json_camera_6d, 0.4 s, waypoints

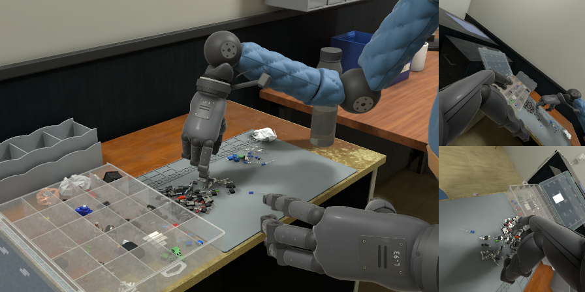R -23 34 984, -4 77 64, -37 59 -72, 33, tips 17 13 110, 27 80 112, 6 43 75, -13 41 67. L 116 69 548, -9 -11 99, 100 -4 8, 96, tips 17 13 122, 29 -106 124, 6 -107 125, -18 -107 121. Camera 1266, 1 -90 -43
{"right": {"position": [-0.023, 0.034, 0.984], "rotation": [0.929, 0.261, -0.261, -0.368, 0.587, -0.721], "gripper": 0.033, "thumb": [0.017, 0.013, 0.110], "index": [0.027, 0.080, 0.112], "middle": [0.006, 0.043, 0.075], "ring": [-0.013, 0.041, 0.067]}, "left": {"position": [0.116, 0.069, 0.548], "rotation": [-0.036, -0.993, -0.109, 0.996, -0.045, 0.081], "gripper": 0.096, "thumb": [0.017, 0.013, 0.122], "index": [0.029, -0.106, 0.124], "middle": [0.006, -0.107, 0.125], "ring": [-0.018, -0.107, 0.121]}}

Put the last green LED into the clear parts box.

{"right": {"position": [-0.007, 0.029, 0.995], "rotation": [0.962, 0.193, -0.196, -0.274, 0.621, -0.734], "gripper": 0.033, "thumb": [0.017, 0.013, 0.110], "index": [0.027, 0.080, 0.112], "middle": [0.006, 0.044, 0.074], "ring": [-0.013, 0.040, 0.067]}, "left": {"position": [0.116, 0.070, 0.548], "rotation": [-0.036, -0.993, -0.110, 0.996, -0.045, 0.081], "gripper": 0.096, "thumb": [0.017, 0.013, 0.122], "index": [0.029, -0.106, 0.124], "middle": [0.006, -0.107, 0.125], "ring": [-0.018, -0.107, 0.121]}}
